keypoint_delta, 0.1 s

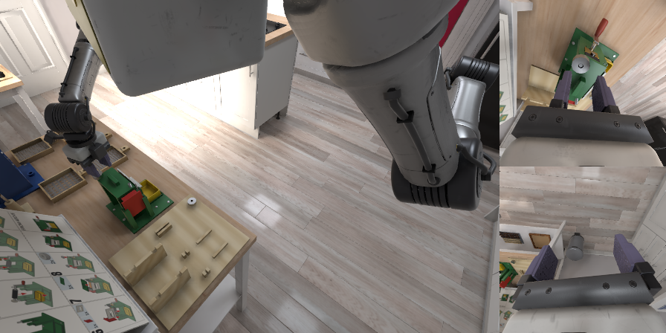R 476 407 518, -2 100 7, 91 5 -41, 94. L -433 535 504, 0 100 0, 36 0 93, 36. Base. Camera 721, 2 72 69, 100 -3 0

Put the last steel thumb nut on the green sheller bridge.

R501500500 L546497501481500511521500488
